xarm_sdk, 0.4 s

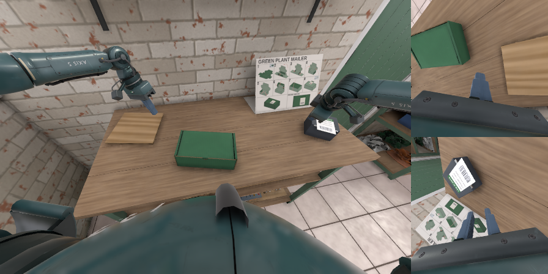R 615 -377 174, 53 -23 -81, -64 52 -56, 25. L 536 286 181, 2 -30 -95, 37 89 -27, 0. Base. Head 8 48. Camera 107 11 533, 66 9 -74, 13 -99 0
right.set_servo_cartesian([614.8, -377.0, 173.8, -145.3, 7.8, -124.1])
right.set_gripper_position(192)
left.set_servo_cartesian([536.4, 286.2, 181.2, -164.2, 7.3, 159.6])
left.set_gripper_position(0)
base.move(0.0, 0.0, 0.0)
head.move(7.7, 47.9)

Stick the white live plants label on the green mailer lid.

right.set_servo_cartesian([592.2, -460.4, 159.6, -131.6, 2.9, -110.7])
right.set_gripper_position(255)
left.set_servo_cartesian([536.5, 286.1, 181.5, -164.4, 7.4, 159.5])
base.move(-0.1, 0.2, 0.0)
